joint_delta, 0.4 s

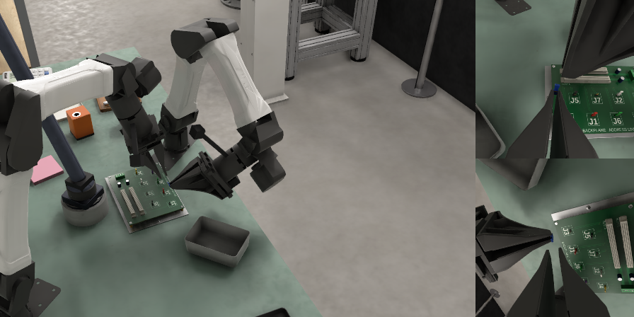R joints 84 18 84 65 104 -50, 172 66 131, 26 18 -95, -69 -65 -32, 10. L joints 22 20 118 74 37 46, 196 76 99, -60 -61 -51, -68 73 -8, 4. Camera 720 -691 916, -34 70 -63, 90 44 0

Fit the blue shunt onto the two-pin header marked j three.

R500500500498500494500 L500494505509498508497
